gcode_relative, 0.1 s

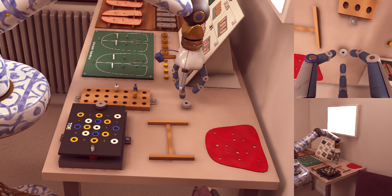R 647 60 68, -1 0 -100, 36 93 0, 42, tips 0 -29 147, 25 14 147, -25 14 147. Base. Camera 513 -882 702, 1 81 -58, 100 1 4

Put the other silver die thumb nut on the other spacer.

G91 G1 X0.3 Y-0.1 Z-3.4 A-0.1 B0.4 C1.4 S41.8
